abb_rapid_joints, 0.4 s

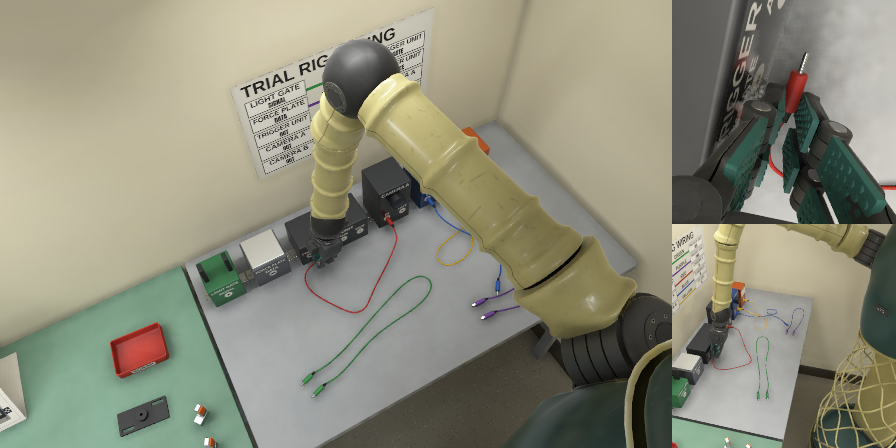R joints 115 25 -8 103 42 1 60, 663 -495 44, 17 -6 -98, -76 62 -17, 11. Torso joints 830. Base. Camera 300 115 1264, 25 -49 -83, -93 -35 -7
MoveAbsJ [114.6,25.0,-8.5,102.8,41.9,1.4,60.5], vmax, fine, tool0;
g_MoveTo 10.8;
Set_torso [829.8];
Set_base [0.0,0.0,0.0];

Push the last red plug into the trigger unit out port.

MoveAbsJ [119.8,25.6,-11.6,107.5,33.6,-1.6,52.1], vmax, fine, tool0;
g_MoveTo 0.3;
Set_base [0.1,0.0,0.0];
